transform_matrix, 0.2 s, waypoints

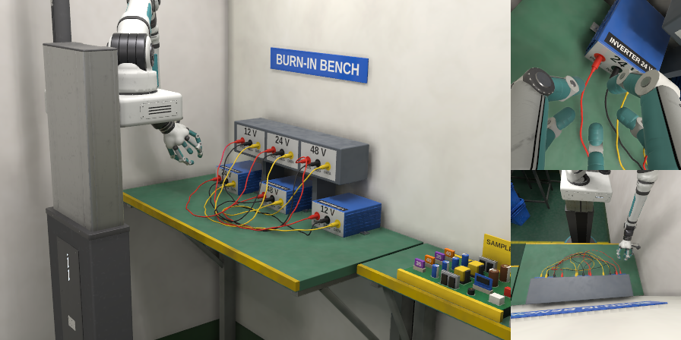R 491 346 150, 66 -2 -75, -27 -94 -21, 50, tips 0 -33 146, 31 -10 147, 20 27 146, -19 27 146, -31 -10 146. Base. Camera -895 -1759 752, 60 76 -25, 78 -62 1
matrix: 0.699 -0.270 0.663 0.491 -0.342 -0.940 -0.023 0.346 0.629 -0.211 -0.749 0.150; gripper: 0.050; thumb: 0.000 -0.033 0.146; index: 0.031 -0.010 0.147; middle: 0.020 0.027 0.146; ring: -0.019 0.027 0.146; little: -0.031 -0.010 0.146
base: 0.000 0.000 0.000

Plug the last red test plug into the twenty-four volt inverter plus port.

matrix: 0.699 -0.273 0.661 0.466 -0.341 -0.940 -0.027 0.347 0.629 -0.206 -0.750 0.184; thumb: 0.000 -0.032 0.146; index: 0.031 -0.010 0.146; middle: 0.019 0.026 0.146; ring: -0.019 0.026 0.146
